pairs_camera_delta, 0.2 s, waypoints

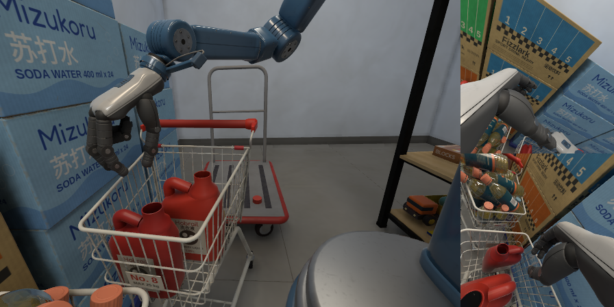R -208 19 452, -1 93 36, -75 24 -62, 32, tips 22 40 177, 33 93 178, 9 93 178, -14 57 94, -31 55 85. L -174 -233 86, -35 14 93, 90 -22 37, 136, tips 21 15 175, 30 -148 177, 6 -149 178, -18 -150 173, -40 -147 146. Camera 810, -3 -94 -35

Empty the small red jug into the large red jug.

R: position x=-4 y=+27 z=-22 rotation rx=-1.0 ry=-15.2 rz=-10.3 thumb thumb_x=+0 thumb_y=+0 thumb_z=+0 index index_x=+0 index_y=+0 index_z=+0 middle middle_x=+0 middle_y=+0 middle_z=-1 ring ring_x=+0 ring_y=+0 ring_z=+0 little little_x=+0 little_y=+1 little_z=+0 | L: position x=+0 y=+0 z=+0 index index_x=+0 index_y=+0 index_z=+0 middle middle_x=+0 middle_y=+0 middle_z=+0
